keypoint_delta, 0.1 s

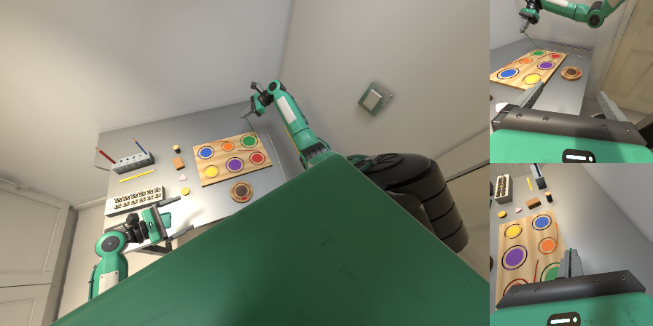R -6 589 688, -74 67 -5, -12 -6 99, 2. L -224 601 174, 78 32 53, 52 12 -84, 110. Base. Camera 1544, 0 84 55, 100 0 0

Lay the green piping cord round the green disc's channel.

R475520496503500490501500499 L500500500500500500500500500 B500500500
